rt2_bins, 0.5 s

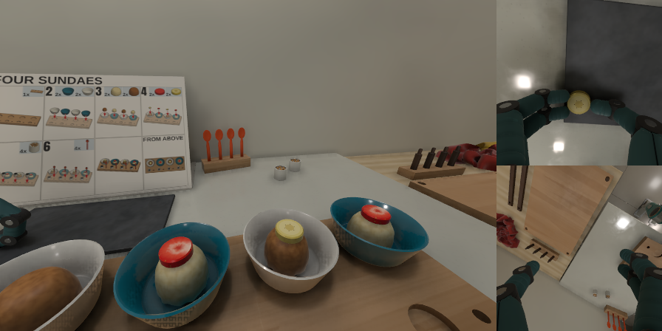R 271 -503 346, 20 -17 -97, -47 85 -25, 112, tips 0 -65 145, 12 64 147, -12 63 147. L 479 315 9, 0 -1 -100, 0 -100 1, 25, tips 0 22 129, 12 -20 131, -12 -20 130. Base. Head -13 22. Camera 199 -21 222, 90 -21 -37, -23 -97 0

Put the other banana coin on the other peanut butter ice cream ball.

0 128 128 128 128 128 128 27 128 128 128 128 128 128 128 128 128 128 128 128 128 128 128 238 128 126 127 128 130 127 128 130 127 128 128 128 128 128
